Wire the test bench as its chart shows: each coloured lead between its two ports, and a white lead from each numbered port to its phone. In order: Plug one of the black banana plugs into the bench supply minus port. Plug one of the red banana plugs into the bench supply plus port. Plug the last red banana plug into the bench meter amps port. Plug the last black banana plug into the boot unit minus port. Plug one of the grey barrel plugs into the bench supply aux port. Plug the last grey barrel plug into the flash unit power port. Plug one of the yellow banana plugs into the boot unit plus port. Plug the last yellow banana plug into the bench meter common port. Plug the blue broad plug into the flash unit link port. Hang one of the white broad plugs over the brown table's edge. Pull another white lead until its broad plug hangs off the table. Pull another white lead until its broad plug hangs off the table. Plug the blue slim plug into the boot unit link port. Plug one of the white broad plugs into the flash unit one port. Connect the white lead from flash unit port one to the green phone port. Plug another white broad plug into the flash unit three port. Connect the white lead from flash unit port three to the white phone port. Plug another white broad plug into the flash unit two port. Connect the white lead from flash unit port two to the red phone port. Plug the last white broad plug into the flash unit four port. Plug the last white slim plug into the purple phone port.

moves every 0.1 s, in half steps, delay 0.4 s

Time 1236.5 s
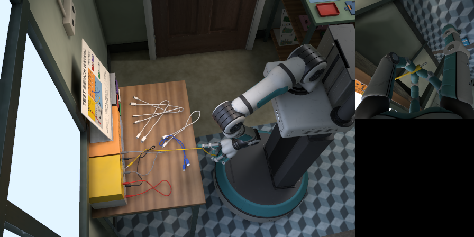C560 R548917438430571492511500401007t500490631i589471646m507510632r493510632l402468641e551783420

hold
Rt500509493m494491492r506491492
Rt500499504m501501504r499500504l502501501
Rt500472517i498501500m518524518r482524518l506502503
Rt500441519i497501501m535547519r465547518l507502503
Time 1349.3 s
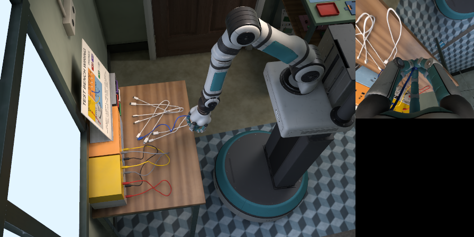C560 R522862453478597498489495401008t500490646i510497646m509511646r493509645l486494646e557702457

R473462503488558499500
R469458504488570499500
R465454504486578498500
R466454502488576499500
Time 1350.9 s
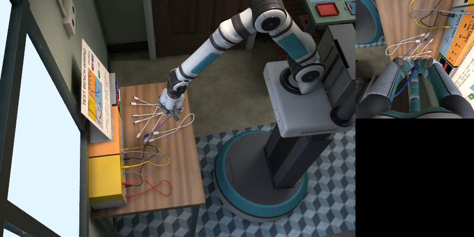C560 R490821454483598506446485583008t500490646i510497646m509510646r493510645l486494646e573687458

R475412503488536502500
R480412501491524505500
R484410500493514505500
R488410501495508505500
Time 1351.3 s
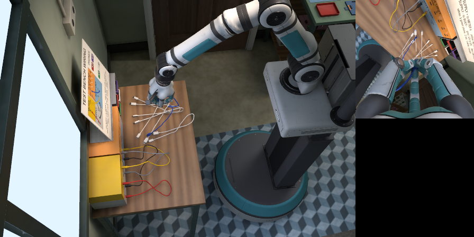C560 R482804454483598502497498600008t500490646i510497646m509510646r493509645l486494646e576684459

R488410502499504508500
R490410501499500508500
R490410501499500508500
R490410501499500508500
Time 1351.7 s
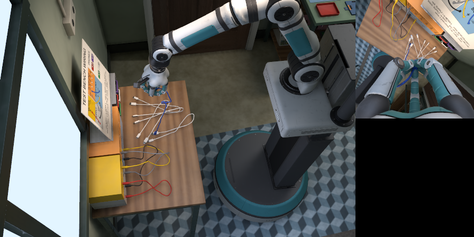C560 R477785454480598498518506598008t500490646i510497646m509510646r493509645l486494646e582681460

R490412501499500508500
R490412501499500508500
R490412501499500508500
R492420501499500506500
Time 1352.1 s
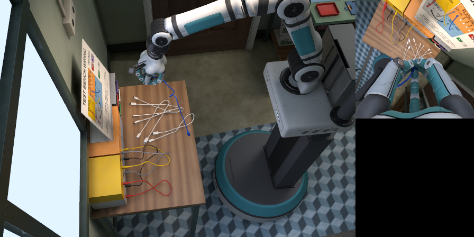C560 R473763453474596497519508598008t500490646i510497646m509510646r493509645l486494646e589677461

R494440501500500504500
R496464501500500504500
R500484502
hold
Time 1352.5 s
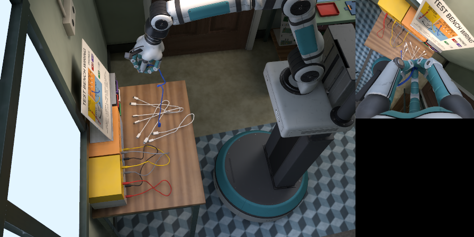C560 R471744453468595496518510598008t500490646i510497646m509510646r493509645l486494646e592676461

hold
hold
hold
hold
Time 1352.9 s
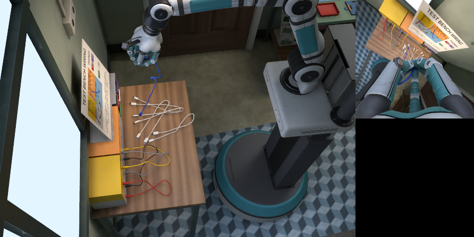C560 R469737453466594496518510598008t500490646i510497646m509510646r493509645l486494646e593676461

hold
R504498502
hold
R503496504
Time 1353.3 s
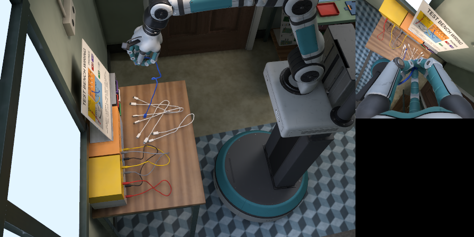C560 R469737453466594496518510598008t500490646i510497646m509510646r493509645l486494646e593676461

hold
hold
hold
hold
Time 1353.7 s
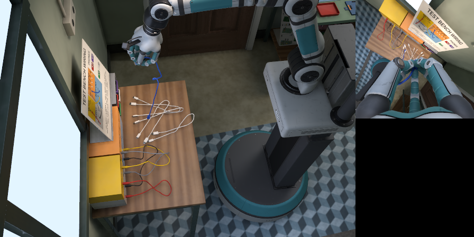C560 R470737453466594496518510598008t500490646i510497646m509510646r493509645l486494646e593675461

hold
hold
hold
hold
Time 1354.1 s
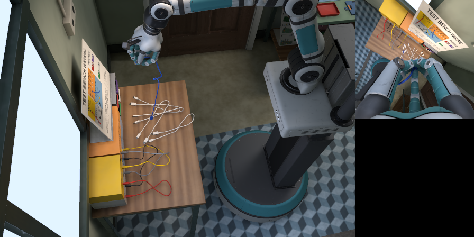C560 R470737453466594496518510598008t500490646i510497646m509510646r493509645l486494646e593675461

hold
hold
hold
hold
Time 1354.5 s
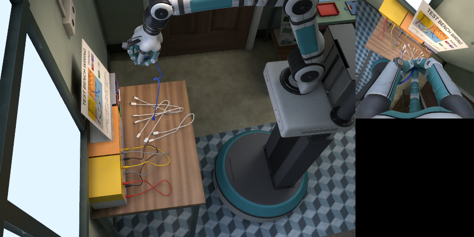C560 R470737453466594496518510598008t500490646i510497646m509510646r493509645l486494646e593675461

hold
hold
hold
hold
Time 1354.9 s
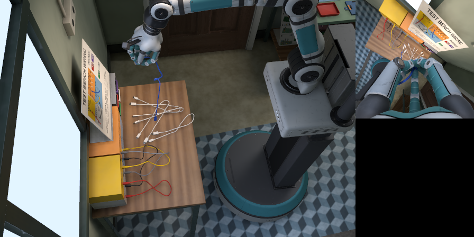C560 R470737453466594496518510598008t500490646i510497646m509510646r493509645l486494646e593675461

hold
hold
hold
hold
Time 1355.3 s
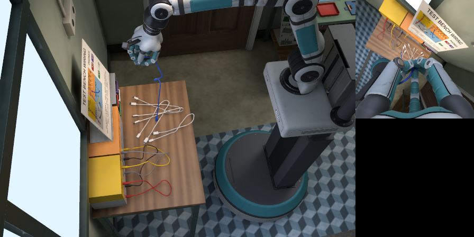C560 R470737453466594496518510598008t500490646i510497646m509510646r493509645l486494646e593675461

hold
hold
hold
hold
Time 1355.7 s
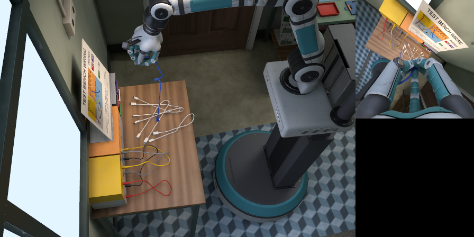C560 R470737453466594496518510598008t500490646i510497646m509510646r493509645l486494646e593675461

hold
hold
hold
hold
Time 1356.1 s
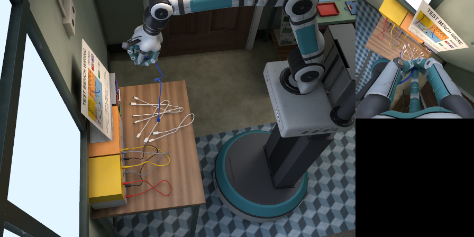C560 R470737453466594496518510598008t500490646i510497646m509510646r493509645l486494646e593675461

hold
hold
hold
hold
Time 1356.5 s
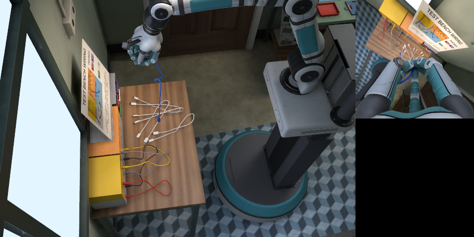C560 R470737453466594496518510598008t500490646i510497646m509510646r493509645l486494646e593675461

hold
hold
R518502498500500498500
R535508494500498496500
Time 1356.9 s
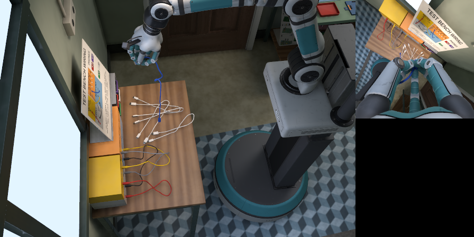C560 R470737453466594496518510598008t500490646i510497646m509510646r493509645l486494646e593675461

R562514490499498492500
R583522484499498490500
R595524482501498490500
R599526482501498488500
R599526482501496488500
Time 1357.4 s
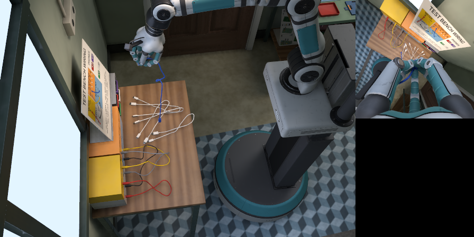C560 R473738452467594496518510598008t500490646i510497646m509510646r493509645l486494646e596675461

R599528480501496488500
R599526480501494490500
R599526482499494490500
R601528482499494490500
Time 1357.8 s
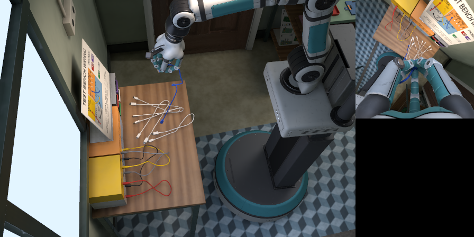C560 R493744448474597496517508598008t500490646i510497646m509510646r493509645l486494646e609671461

R597534482501492494500
R577554483500492500500
R552580486499494508500
R517604492496496516500
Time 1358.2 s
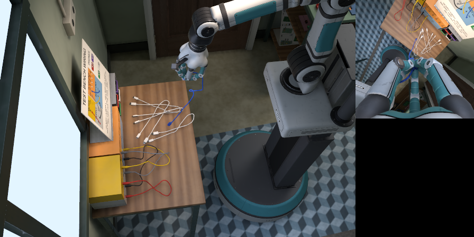C560 R517751443482598496513506599008t500490646i510497646m509510646r493509645l486494646e629670463

R486616498496498520500
R472622501496500520500
R468624500496500520500
R468622500496500520500
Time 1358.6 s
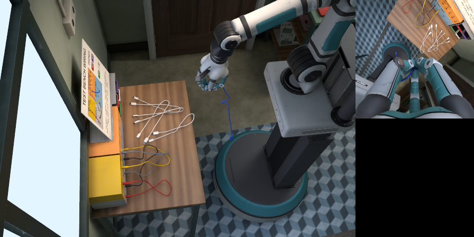C560 R531766440479598496508506600008t500490646i510497646m509510646r493509645l486494646e637670466

R468620500496500520500
R464618500494502519500
R456612501493502521500
R446602499491504523500
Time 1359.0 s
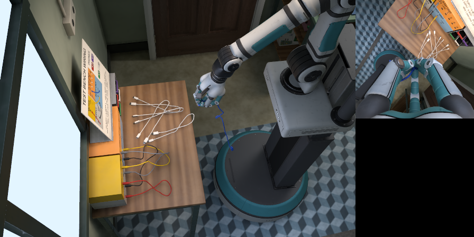C560 R526789439467594493506510599008t500490646i510497646m509510646r493509645l486494646e626670463

R438592496487506527500
R430582497482508528500
R422572498476510529500
R416566498470512533500
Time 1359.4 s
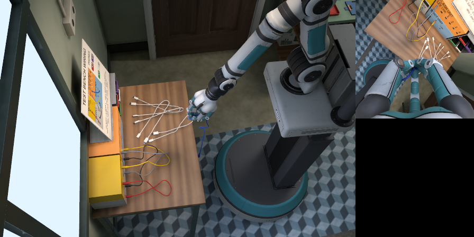C560 R518815438454588490506514599008t500490646i510497646m509510646r493509645l486494646e600673457

R412560497466510534500
R412556497464508534500
R414554497462506534500
R418554498459506535500
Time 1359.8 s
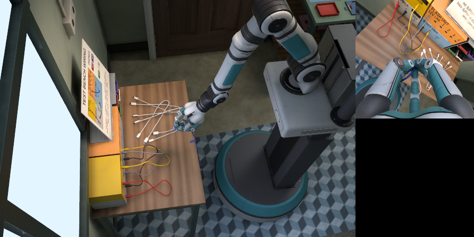C560 R500835436436574481507531595008t500490646i510497646m509510646r493509645l486494646e565693453

R417552500459504535500
R418550498461500535500
R424540499470498529500
R434530498482498518500
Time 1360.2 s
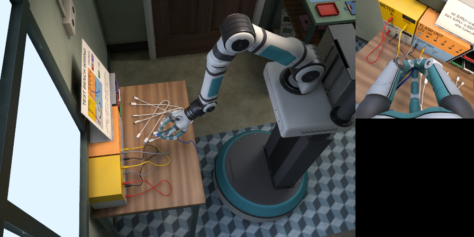C560 R483845434421553469503554584008t500490646i510497646m509510646r493509645l486494646e550711455

R436522498491500511500
R436520498
R444516497
R458510497500500500500
